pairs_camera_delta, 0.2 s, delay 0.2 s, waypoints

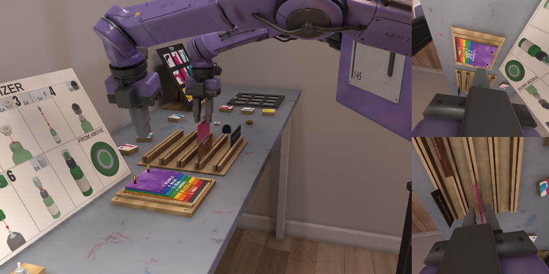R -8 -56 1188, 0 95 32, -95 -9 29, 25. L -128 -15 815, 10 82 57, -95 -9 30, 0. Base. Camera 1273, -1 -95 -32

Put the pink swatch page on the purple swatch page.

R: position x=+1 y=+11 z=+3 rotation rx=+0.0 ry=+0.0 rz=+0.1 | L: position x=+0 y=+0 z=-1 rotation rx=-0.3 ry=+0.0 rz=+0.4 | base forward=+0 left=+0 turn_left=+0.0
